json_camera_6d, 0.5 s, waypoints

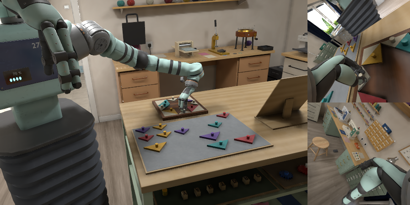R -132 -39 320, 6 92 39, 64 27 -72, 81, tips 13 -10 103, 18 89 104, 3 90 105. L 153 36 1158, 6 92 39, 59 -35 73, 8, tips 13 -29 105, 20 -47 106, 5 -51 105. Base. Camera 522, -6 -92 -39
{"right": {"position": [-0.132, -0.039, 0.320], "rotation": [0.769, -0.289, 0.570, 0.636, 0.265, -0.725], "gripper": 0.081, "thumb": [0.013, -0.010, 0.103], "index": [0.018, 0.089, 0.104], "middle": [0.003, 0.090, 0.105]}, "left": {"position": [0.153, 0.036, 1.158], "rotation": [-0.807, -0.182, 0.562, 0.588, -0.351, 0.729], "gripper": 0.008, "thumb": [0.013, -0.029, 0.105], "index": [0.020, -0.047, 0.106], "middle": [0.005, -0.051, 0.105]}, "base": [0.000, 0.000, 0.000]}

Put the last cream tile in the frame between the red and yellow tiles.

{"right": {"position": [-0.132, -0.039, 0.320], "rotation": [0.769, -0.289, 0.570, 0.636, 0.265, -0.724], "gripper": 0.081, "thumb": [0.013, -0.010, 0.103], "index": [0.018, 0.089, 0.104], "middle": [0.003, 0.090, 0.105]}, "left": {"position": [0.154, 0.037, 1.157], "rotation": [-0.807, -0.181, 0.562, 0.587, -0.350, 0.730], "gripper": 0.018, "thumb": [0.012, -0.024, 0.104], "index": [0.020, -0.055, 0.105], "middle": [0.005, -0.054, 0.105]}, "base": [0.000, 0.000, 0.000]}
